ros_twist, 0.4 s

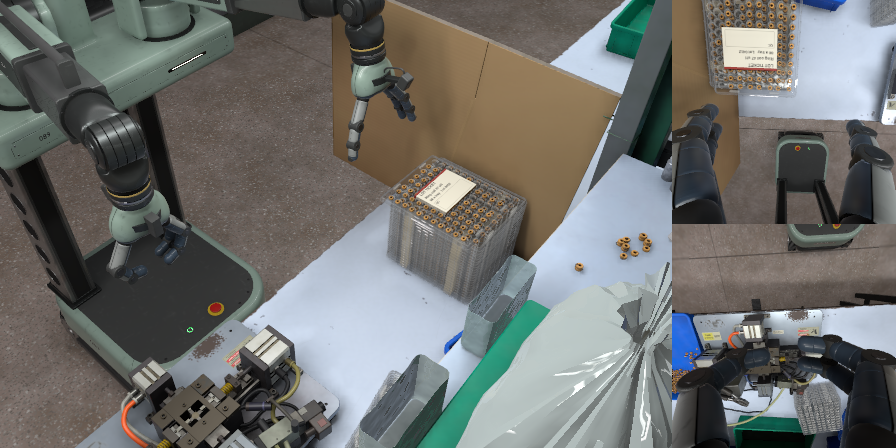R 592 -282 272, 0 0 -100, 0 100 0, 26, tips 0 -22 129, 12 21 131, -12 21 130. L 671 182 300, 21 1 -98, -1 -100 -2, 126, tips 0 79 144, 12 -78 145, -12 -78 145. Camera 1249 -600 1034, -47 53 -71, 75 66 -1

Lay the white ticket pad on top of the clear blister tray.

finished: true
